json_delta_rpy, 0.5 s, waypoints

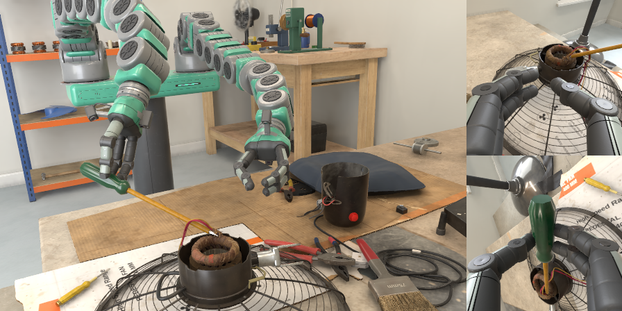R 953 -289 239, 49 -46 -74, -69 31 -65, 17, tips 0 -18 145, 12 17 146, -12 16 145. L 1038 -38 196, 71 -59 -38, -64 -77 0, 14, tips 0 16 145, 12 -15 147, -12 -15 147. Camera 1658 -370 464, -87 40 -29, 43 90 -5

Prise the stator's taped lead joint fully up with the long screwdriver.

{"right": {"position": {"x": 12.4, "y": 12.8, "z": 31.9}, "rotation": {"roll": -9.5, "pitch": 4.2, "yaw": 1.8}, "grip": 0.02, "thumb": {"thumb_x": 0.0, "thumb_y": 23.6, "thumb_z": -11.7}, "index": {"index_x": 0.0, "index_y": -26.4, "index_z": -14.0}, "middle": {"middle_x": 0.0, "middle_y": -13.1, "middle_z": -5.0}}, "left": {"thumb": {"thumb_x": 0.0, "thumb_y": 0.2, "thumb_z": 0.1}, "index": {"index_x": 0.0, "index_y": 0.1, "index_z": -0.2}, "middle": {"middle_x": 0.0, "middle_y": 0.1, "middle_z": -0.2}}}
